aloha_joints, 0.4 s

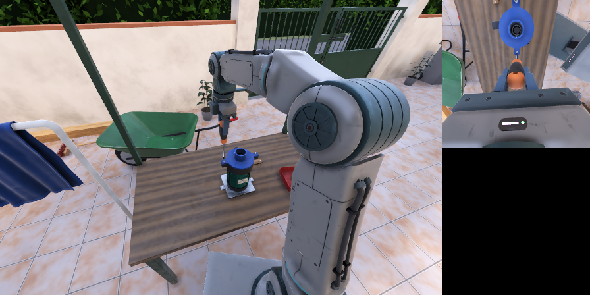R joints -8 16 23 85 -7 79 -87, 502 210 395, 3 -1 -100, -88 -48 -2, 31. Torso joints 473. Base. Head 7 42. Camera 6 160 751, 73 9 -67, 12 -99 0
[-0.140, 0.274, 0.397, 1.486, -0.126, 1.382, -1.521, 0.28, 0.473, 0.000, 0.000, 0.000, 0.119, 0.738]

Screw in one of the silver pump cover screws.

[-0.031, 0.272, 0.521, 1.505, -0.143, 1.368, -2.362, 0.00, 0.473, 0.000, 0.000, 0.000, 0.116, 0.738]
